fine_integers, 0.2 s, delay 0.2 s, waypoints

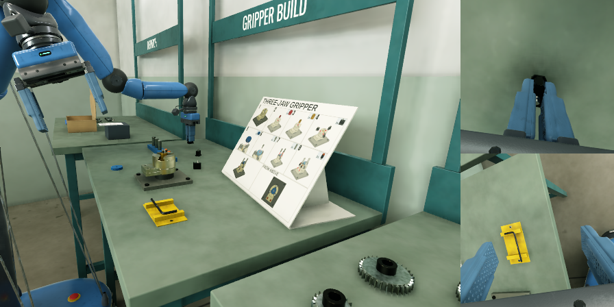R 392 -367 239, 38 -18 -91, -88 -36 -29, 94. L 550 431 45, 1 0 -100, -58 81 0, 11. Base. Camera 640 -897 305, 8 97 -24, 100 -7 3
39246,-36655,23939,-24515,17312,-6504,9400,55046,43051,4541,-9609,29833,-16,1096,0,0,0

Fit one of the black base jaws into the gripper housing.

39223,-36686,23883,-24570,17189,-6501,9400,54416,34073,6541,-3519,31175,18,0,-1,35,-1
